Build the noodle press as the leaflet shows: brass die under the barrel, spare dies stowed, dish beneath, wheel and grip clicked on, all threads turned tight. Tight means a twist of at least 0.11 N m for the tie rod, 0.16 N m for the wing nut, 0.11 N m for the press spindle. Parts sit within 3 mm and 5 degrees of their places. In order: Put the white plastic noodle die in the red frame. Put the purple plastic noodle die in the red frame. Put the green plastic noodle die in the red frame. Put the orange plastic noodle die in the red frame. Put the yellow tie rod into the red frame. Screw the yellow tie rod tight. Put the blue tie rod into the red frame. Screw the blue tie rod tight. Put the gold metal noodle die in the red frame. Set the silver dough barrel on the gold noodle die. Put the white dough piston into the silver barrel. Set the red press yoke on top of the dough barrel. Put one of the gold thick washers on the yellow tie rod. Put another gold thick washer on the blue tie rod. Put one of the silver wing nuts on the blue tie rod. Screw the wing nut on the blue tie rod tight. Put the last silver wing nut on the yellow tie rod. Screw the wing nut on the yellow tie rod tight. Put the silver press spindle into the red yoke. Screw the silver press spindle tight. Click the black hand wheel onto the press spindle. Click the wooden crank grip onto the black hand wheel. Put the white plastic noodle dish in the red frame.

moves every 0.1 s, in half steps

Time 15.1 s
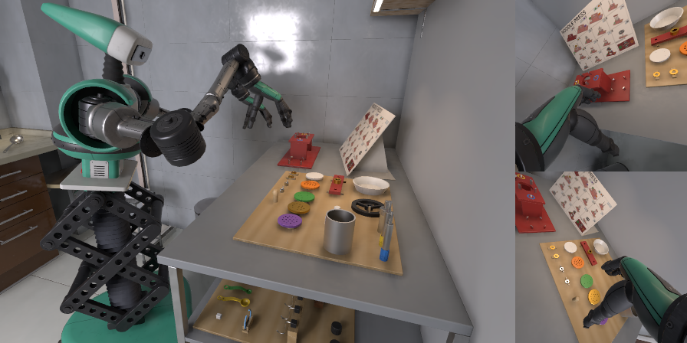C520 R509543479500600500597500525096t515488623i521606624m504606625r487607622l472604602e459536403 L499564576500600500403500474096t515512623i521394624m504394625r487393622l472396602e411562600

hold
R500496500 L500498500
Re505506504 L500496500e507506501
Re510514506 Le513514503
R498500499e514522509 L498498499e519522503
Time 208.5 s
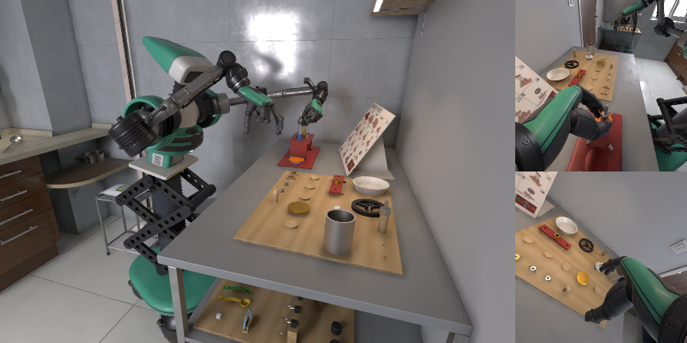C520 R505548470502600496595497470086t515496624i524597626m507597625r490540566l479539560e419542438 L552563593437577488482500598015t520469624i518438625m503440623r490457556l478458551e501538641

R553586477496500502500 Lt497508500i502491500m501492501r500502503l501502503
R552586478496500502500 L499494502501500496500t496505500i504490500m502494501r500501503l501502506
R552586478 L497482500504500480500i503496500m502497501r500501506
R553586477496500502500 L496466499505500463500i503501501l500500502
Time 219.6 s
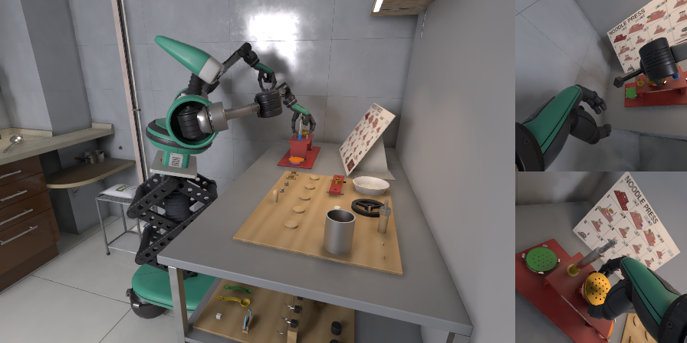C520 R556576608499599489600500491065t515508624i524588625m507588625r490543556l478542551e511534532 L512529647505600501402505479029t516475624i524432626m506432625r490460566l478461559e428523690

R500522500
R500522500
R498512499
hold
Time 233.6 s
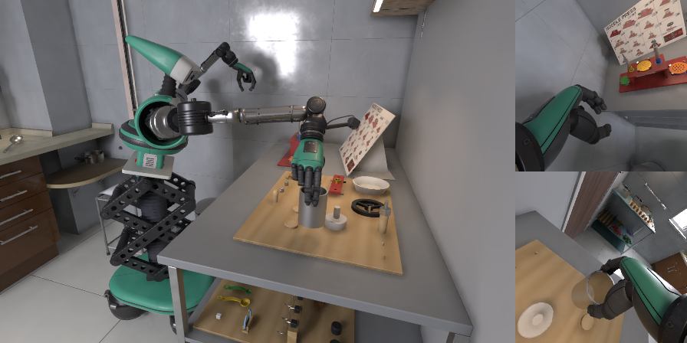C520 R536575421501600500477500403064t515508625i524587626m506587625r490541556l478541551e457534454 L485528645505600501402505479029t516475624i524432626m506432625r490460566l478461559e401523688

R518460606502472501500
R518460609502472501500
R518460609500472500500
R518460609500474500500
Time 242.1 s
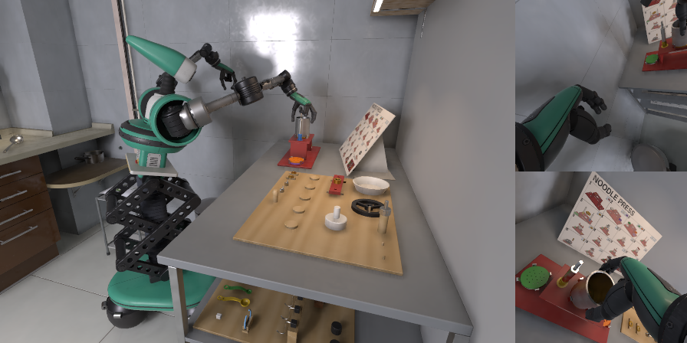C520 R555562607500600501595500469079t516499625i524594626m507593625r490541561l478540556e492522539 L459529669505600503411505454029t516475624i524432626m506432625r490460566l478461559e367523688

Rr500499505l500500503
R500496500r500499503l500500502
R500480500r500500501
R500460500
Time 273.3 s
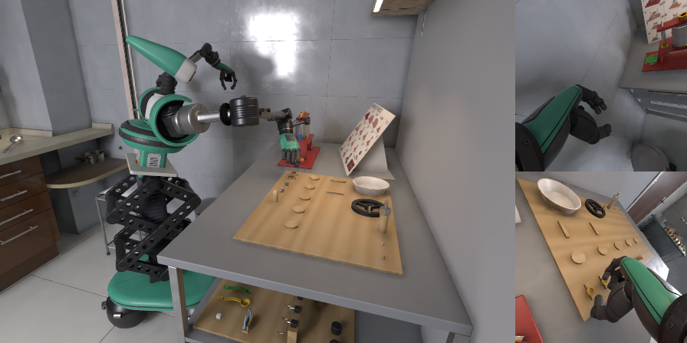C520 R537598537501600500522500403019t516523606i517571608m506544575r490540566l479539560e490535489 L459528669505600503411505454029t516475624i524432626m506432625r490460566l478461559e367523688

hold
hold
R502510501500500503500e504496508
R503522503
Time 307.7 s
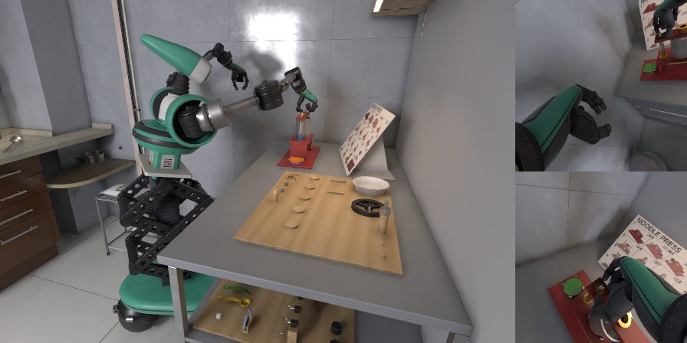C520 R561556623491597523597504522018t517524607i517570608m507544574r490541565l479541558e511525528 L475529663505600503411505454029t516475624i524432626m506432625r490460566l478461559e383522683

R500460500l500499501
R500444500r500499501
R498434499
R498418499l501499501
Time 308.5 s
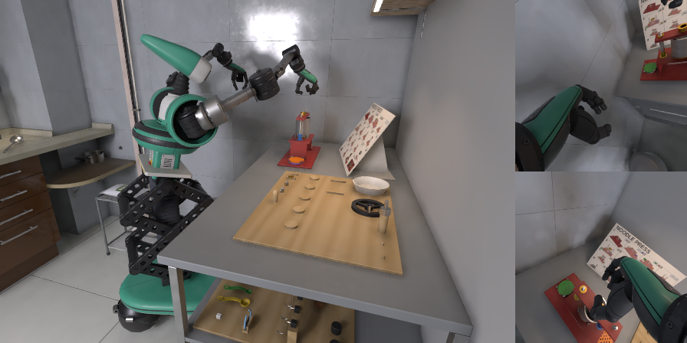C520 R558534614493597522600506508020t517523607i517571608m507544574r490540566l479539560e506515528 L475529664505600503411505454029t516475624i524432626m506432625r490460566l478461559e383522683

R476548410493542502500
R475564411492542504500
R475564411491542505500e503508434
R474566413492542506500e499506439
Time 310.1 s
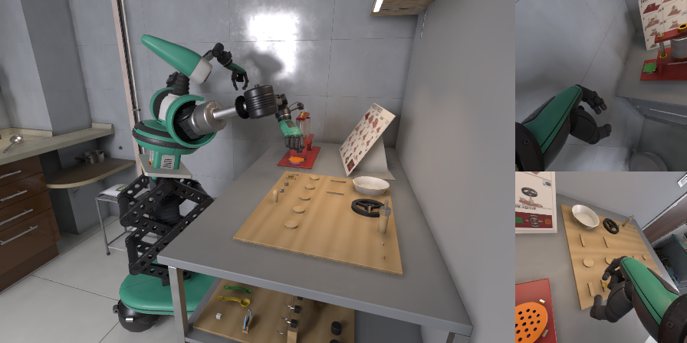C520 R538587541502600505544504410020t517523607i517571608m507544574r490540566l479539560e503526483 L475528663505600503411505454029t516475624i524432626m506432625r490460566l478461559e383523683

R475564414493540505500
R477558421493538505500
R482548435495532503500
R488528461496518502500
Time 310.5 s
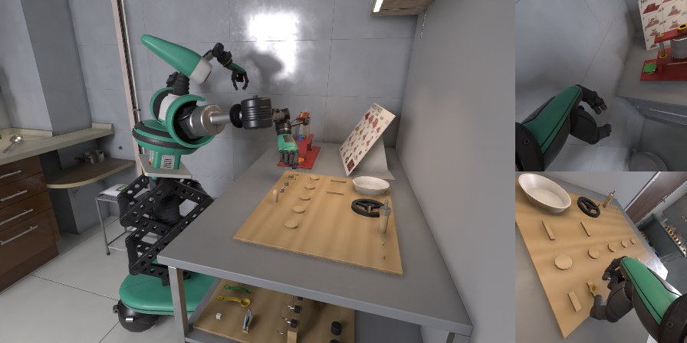C520 R534598526500600501521501402020t517523607i517571608m507544574r490540566l479539560e500534474 L475528663505600503411505454029t516475624i524432626m506432625r490460566l478461559e383523683

R496510486
R498500499
hold
R500500500
R501512498
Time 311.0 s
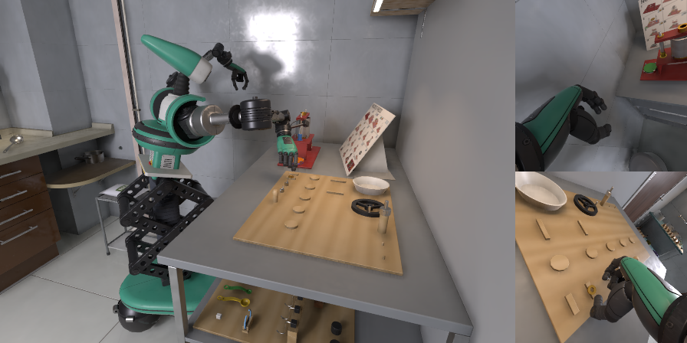C520 R533598525500600501520501402020t517523607i517571608m507544574r490540566l479539560e500535473 L475529663505600503411505454029t516475624i524432626m506432625r490460566l478461559e383523683

R503524500497502500500
R503532500
R502532501
R500532500
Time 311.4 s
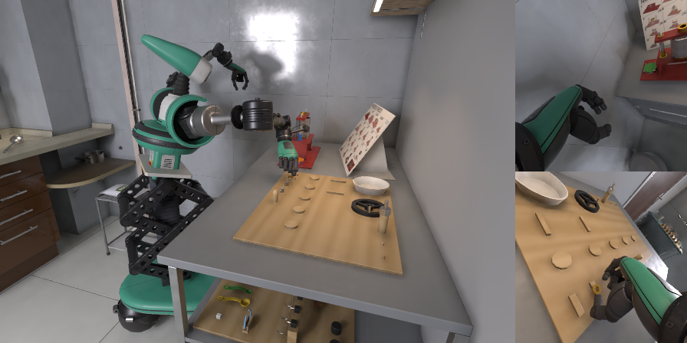C520 R534604525499600499519499402020t517523607i517571608m507544574r490540566l479539560e501536475 L476529664505600503411505454029t516475624i524432626m506432625r490460566l478461559e383523683

R498528499e505500504
R498516499
hold
R500500500
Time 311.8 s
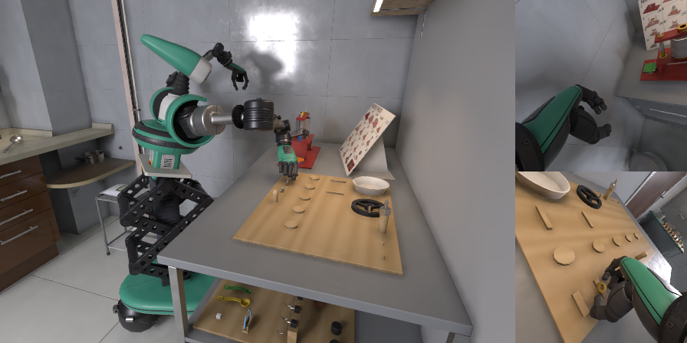C520 R534608525500600499519499402020t517523607i517571608m507544574r490540566l479539560e502536475 L475529663505600503411505454029t516475624i524432626m506432625r490460566l478461559e383522683

Rt500503500i500497500
Rt500506500i500495500
Ri501495500
Ri501495500
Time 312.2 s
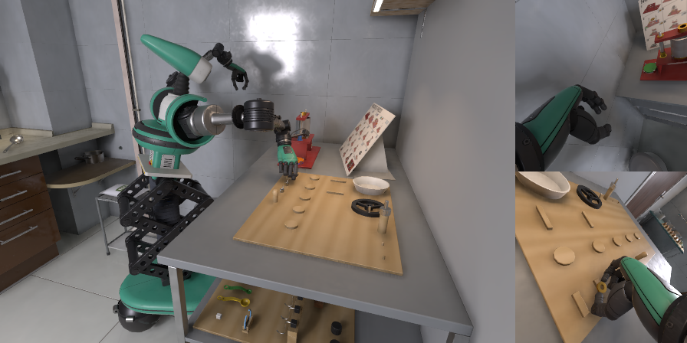C520 R534608525500600499519499402012t517528607i518566608m507544574r490540566l479539560e502536475 L475529663505600503411505454029t516475624i524432626m506432625r490460566l478461559e383522683

Ri501495500
Rt500501500i500495500
Rt500502499i500495499
Rt500500499i500498499
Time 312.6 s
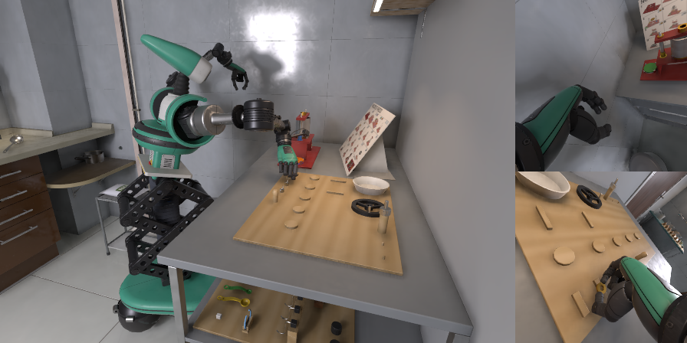C520 R534608525500600499519499402009t517529607i518561608m507544574r490540566l479539560e502536475 L475529663505600503411505454029t516475624i524432626m506432625r490460566l478461559e383522683

Rt501503498i501497498m500500497r500501498l500500498
Rr500500497
Rt501504499i501495498m500500497r500500497l501500497
Rt500503499m500500497r500500497
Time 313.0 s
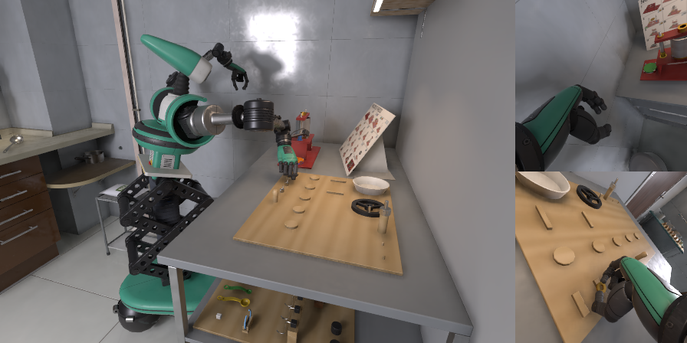C520 R534608525500600499519499402008t518530606i518562608m507544571r490540563l479539557e502536475 L475528663505600503411505454029t516475624i524432626m506432625r490460566l478461559e383522683

Rm500500497r500500497l501501497
Rm500500497r500500497
hold
Rm500500497r500501498l500501498
hold
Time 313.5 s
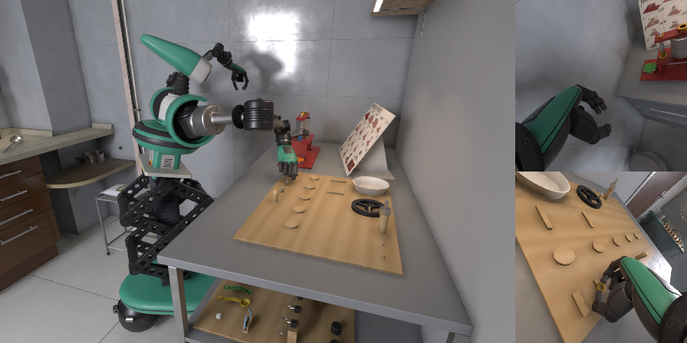C520 R534608525500600499519499402007t518531606i518562608m507544567r490540560l479540554e502536475 L475528663505600503411505454029t516475624i524432626m506432625r490460566l478461559e383522683

R500500500
Rm500501499r500501499l500501499
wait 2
R502490501r500501499
R500478500
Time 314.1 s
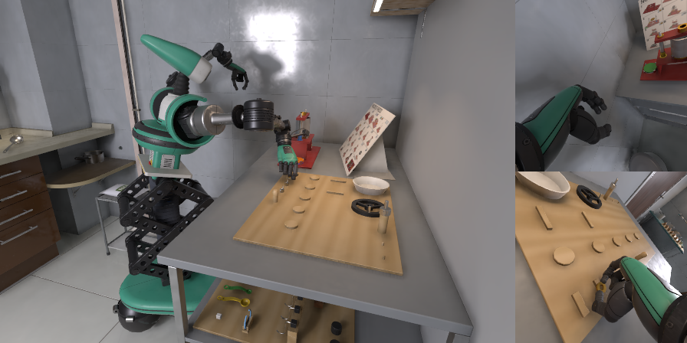C520 R534608525500600499519499402007t518531606i518562608m507545564r490542558l479541552e501536475 L475529663505600503411505454029t516475624i524432626m506432625r490460566l478461559e383522683

R500466500
R500458503
R504440511500494500500
R508426525500488500500
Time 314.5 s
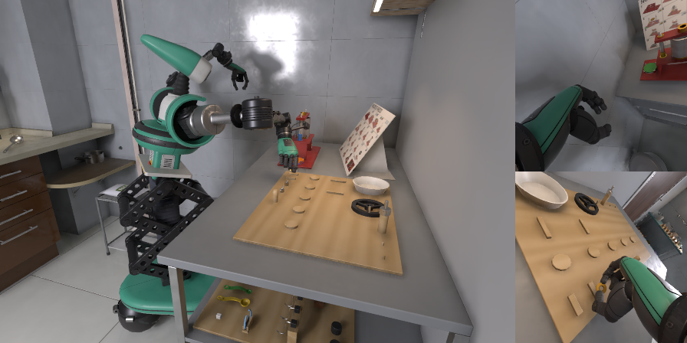C520 R534599526500600500521500402007t518531607i518560608m507545564r490542557l479542552e500534475 L475528663505600503411505454029t516475624i524432626m506432625r490460566l478461559e383522683

R513424550500476500500
R518428572500466500500e515454547
R519432586500462500500
R522434589500460500500e512448560
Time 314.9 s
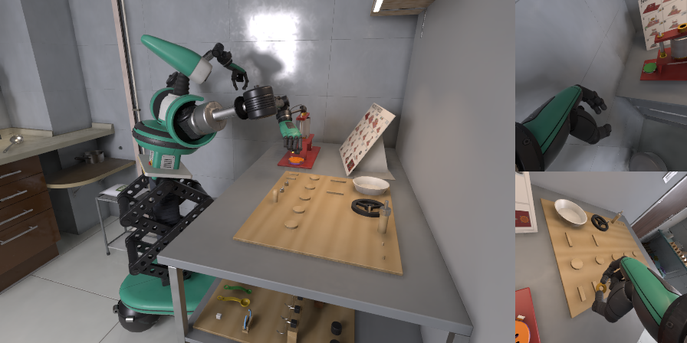C520 R538584539500600499541500409007t518531607i518560608m507545564r490542557l479542552e503526483 L475529663505600503411505454029t516475624i524432626m506432625r490460566l478461559e384523683

R522434586500460500500e505444559
R522434586501460498500e501448558
R520434585501460498500
R522434586501460498500
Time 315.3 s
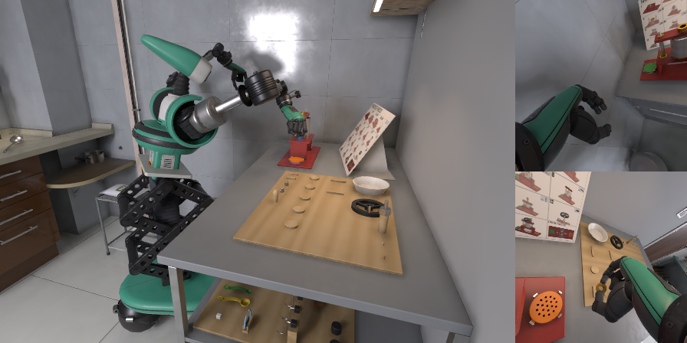C520 R542570557500600499565500424007t518531607i518560608m507545564r490542557l479542552e504516496 L475529663505600503411505454029t516475624i524432626m506432625r490460566l478461559e383523683

R522432586503460500500
R522434586500460500500
R522434586501460498500
R522434586501460498500
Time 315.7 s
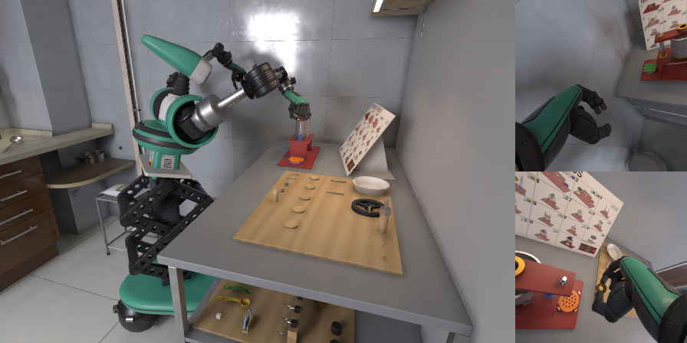C520 R547556575499600499584500445007t518531607i518560608m507545564r490542557l479542552e504511507 L475528663505600503411505454029t516475624i524432626m506432625r490460566l478461559e383523683

R523440585501460498500
R521454578501462498500
R515490554503474500500
R508524528503488500500
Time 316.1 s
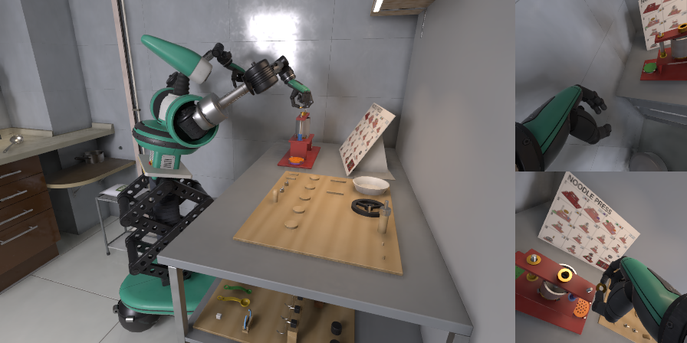C520 R551547591499600499595500468007t518531607i518560608m507545564r490542557l479542552e504509517 L475529664505600503411505454029t516475624i524432626m506432625r490460566l478461559e383523683

R505528507
hold
hold
hold
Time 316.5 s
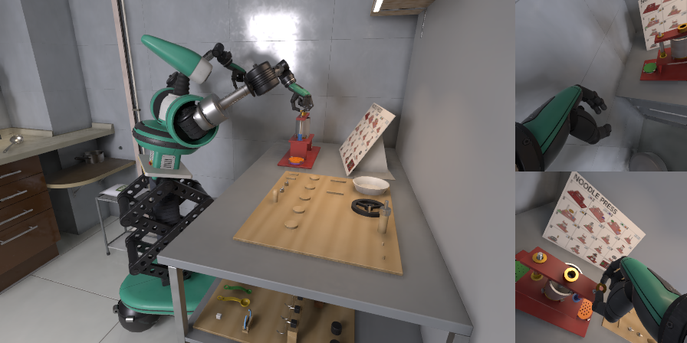C520 R551551592499600500595500469007t518531607i518560608m507545564r490542557l479542552e504510517 L476528663505600503411505454029t516475624i524432626m506432625r490460566l478461559e384523683

hold
hold
R500500500509498505500
R498502499517498511500e502504476
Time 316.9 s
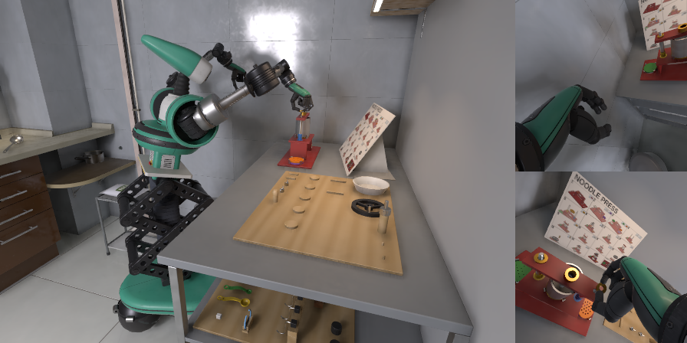C520 R551551592497600504595504470007t518531607i518560608m507545564r490542557l479542552e505510517 L475529664505600503411505454029t516475624i524432626m506432625r490460566l478461559e383523683

R500502497522500514500
R500502497524502515500
R501502498524500515500
R500502500522500514500
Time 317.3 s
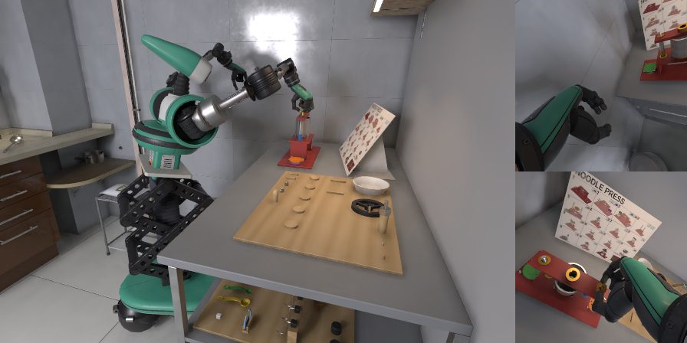C520 R551552592487597520594518471007t518531607i518560608m507545564r490542557l479542552e506513510 L475529663505600503411505454029t516475624i524432626m506432625r490460566l478461559e383523683

R498504499518500513500
R498504499514500509500
hold
R500502500503500503500
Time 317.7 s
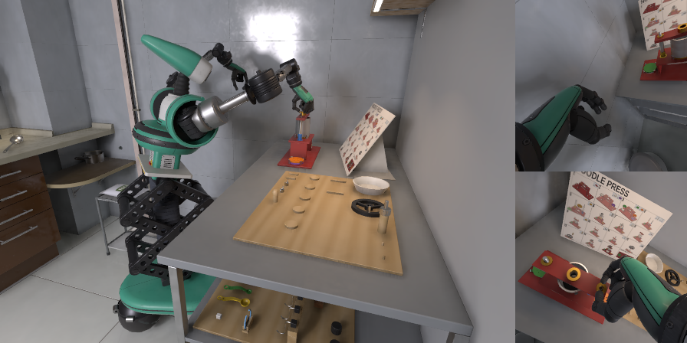C520 R551552593482594528593525473007t518531607i518560608m507545564r490542557l479542552e507515507 L475528663505600503411505454029t516475624i524432626m506432625r490460566l478461559e383523683

R500500500t499502498
R500500500500500500500
hold
R500500497
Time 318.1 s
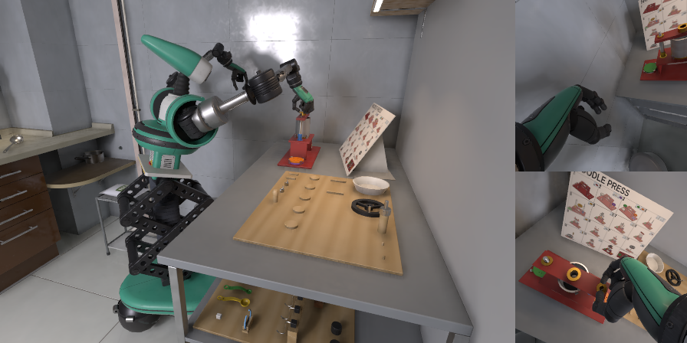C520 R551553593482594528593526473007t517531607i518560608m507545564r490542557l479542552e507516507 L475529663505600503411505454029t516475624i524432626m506432625r490460566l478461559e383523683

R501502498
R501504498
R500506500
R500508500
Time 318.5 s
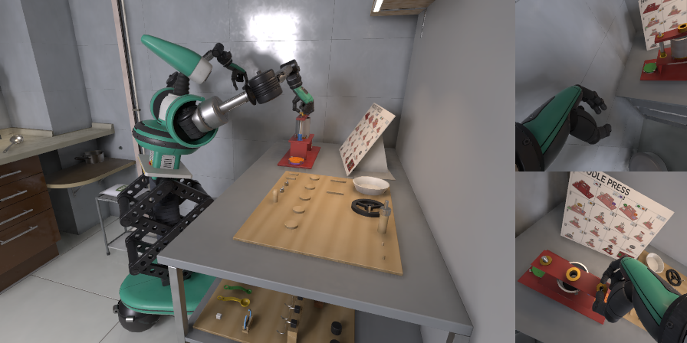C520 R551554593482594528593526473007t517531607i518560608m507545564r490542557l479542552e507516506 L475529663505600503411505454029t516475624i524432626m506432625r490460566l478461559e383523683

R500508500
R500512500
R498512499
R498508499
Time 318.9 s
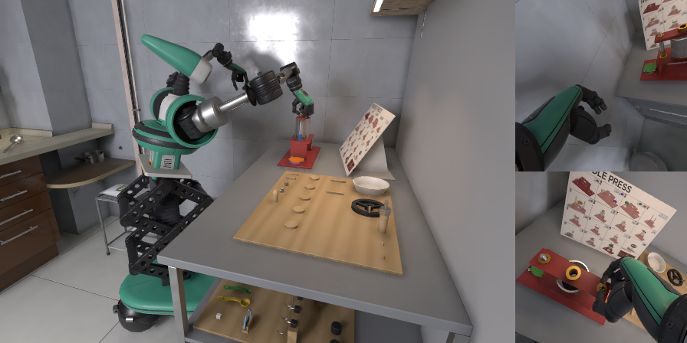C520 R551556592482594528593526473007t517531607i518560608m507545564r490542557l479542552e507517506 L476529663505600503411505454029t516475624i524432626m506432625r490460566l478461559e383523683

R500502500
R500500500
hold
Ri500497499
Rt500501500i500499500
Rt500499500i500501500
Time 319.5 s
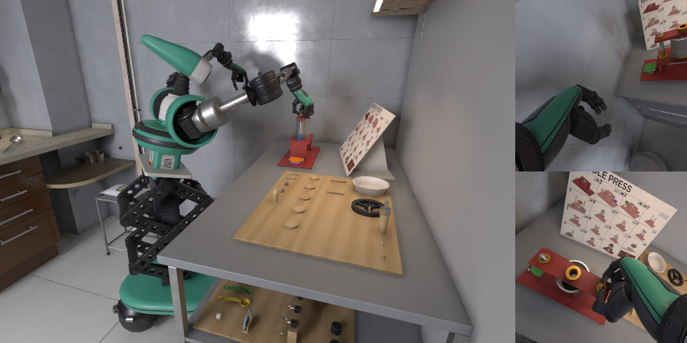C520 R551556593482594528593526473007t517531607i518560608m507545564r490542557l479542552e507517506 L475529663505600503411505454029t516475624i524432626m506432625r490460566l478461559e383523683

Rt500498500i500501500
Rt500498500i500502500
Rt500497500i500503500
Rt499495500i499507500m500500502r500499501l500499501
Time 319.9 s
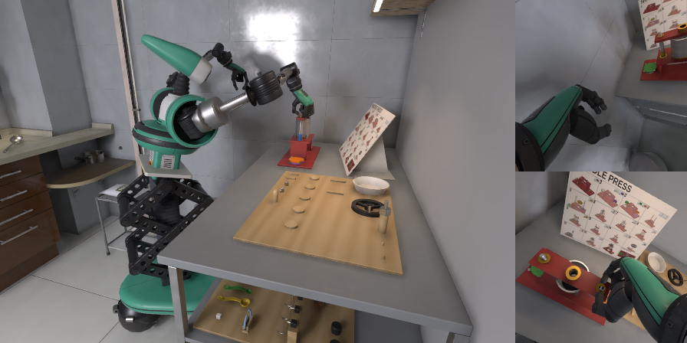C520 R551556593482594528593526473011t517528607i518563608m507545564r490542557l479542552e507517506 L475529663505600503411505454029t516475624i524432626m506432625r490460566l478461559e383523683

Rt500496500m500499505r500499502l500498504
Ri499504500m500500506r500497504l500499503
Rm500500506r500499506
Rt500500499i500501500m499499504l500500502
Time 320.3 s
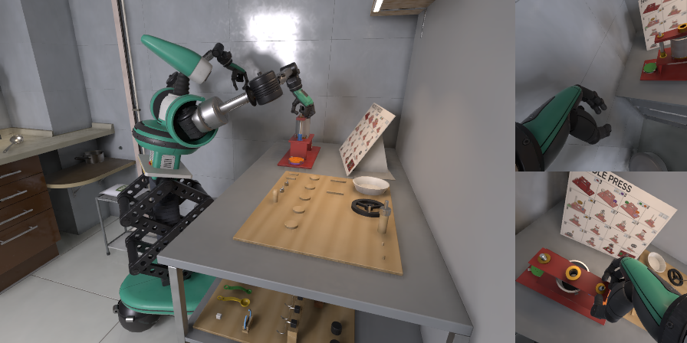C520 R551556593482594528593526473017t517524607i517569608m507544571r490540562l478540555e507517506 L475529663505600503411505454029t516475624i524432626m506432625r490460566l478461559e383523683

Rm499499503r500501503
R500496500r500500502
R500478500m500500501l500500502
R498460496500498500500
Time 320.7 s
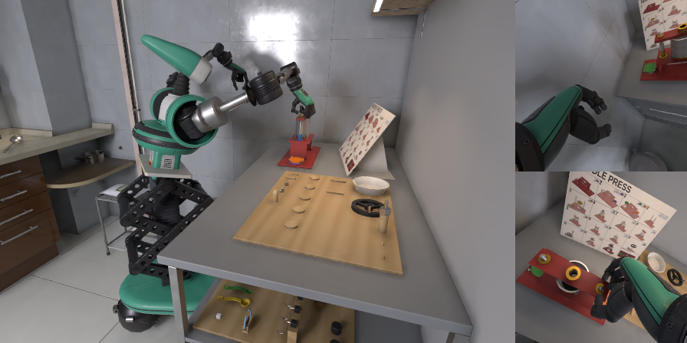C520 R551555592482594528593526473017t517524606i517570608m506543574r490540565l478540557e507517506 L476529663505600503411505454029t516475624i524432626m506432625r490460566l478461559e383523683

R490450484497488495500l501499502
R479452466493478489500
R467452446492464485500
R457452430490454481500
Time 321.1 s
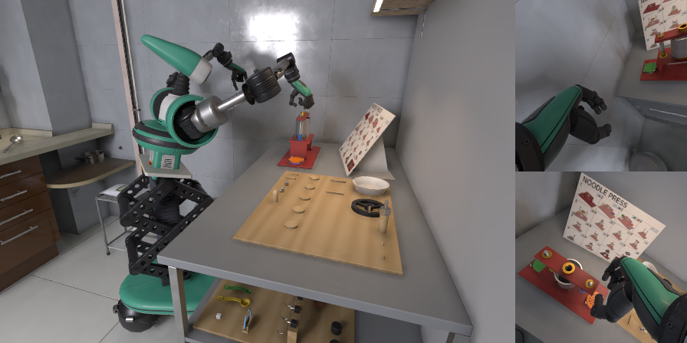C520 R547545586484596522597519486017t517524606i517570608m506543574r490540566l479539559e505514499 L475529664505600503411505454029t516475624i524432626m506432625r490460566l478461559e383523683

R452452423488450477500e470502412
R451452422485448477500
R452452423485448477500
R454454425487450478500
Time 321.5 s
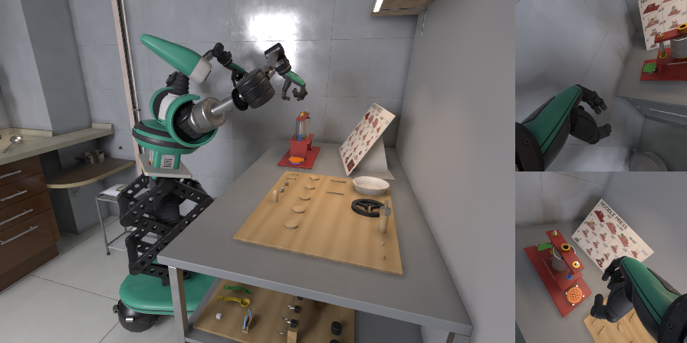C520 R538535570495599509598502522017t517524606i517570608m506543574r490540566l479539559e498517482 L475528663505600503411505454029t516475624i524432626m506432625r490460566l478461559e383522683

R457460433489454483500
R465466445490462487500
R480480468494478492500
hold
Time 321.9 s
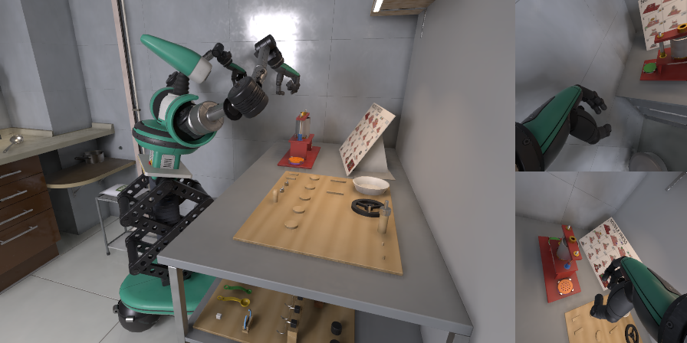C520 R531529558505600503588494546017t517524606i517570608m506543574r490540566l479539559e493522471 L475528663505600503411505454029t516475624i524432626m506432625r490460566l478461559e383522683

hold
hold
R500500500
B500500494
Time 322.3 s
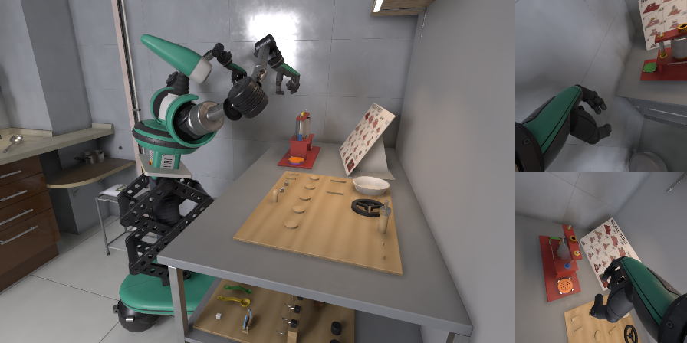C520 R531529558505600502588495547017t517524606i517570608m506543574r490540566l479539559e493522471 L476529664505600503411505454029t516475624i524432626m506432625r490460566l478461559e383522683

B500500484
B499500472
B499501461
B498501450
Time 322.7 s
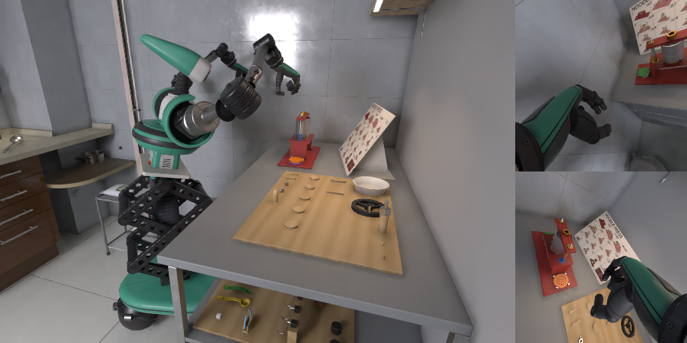C520 R531529549505600502592495540017t517524606i517570608m506543574r490540566l479539559e487522465 L483529658505600502408505461029t516475624i524432626m506432625r490460566l478461559e392522684

B498501441
B498501433
B498501427
B498501422
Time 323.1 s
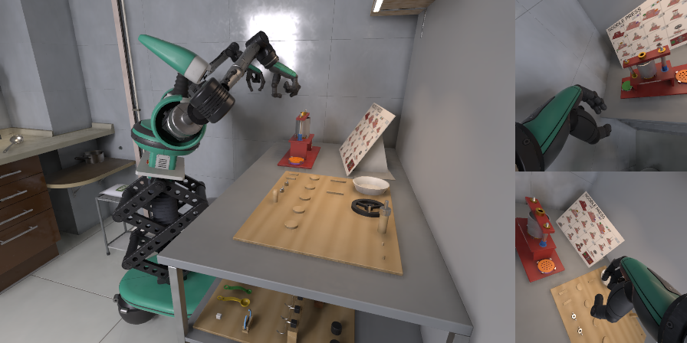C520 R526529524505600501597495522017t517524606i517570608m506543574r490540566l479539559e467522450 L499529640505600501403505478029t516475624i524432626m506432625r490460566l478461559e415522683

B498501419
B498501417
B497501418
B498501421
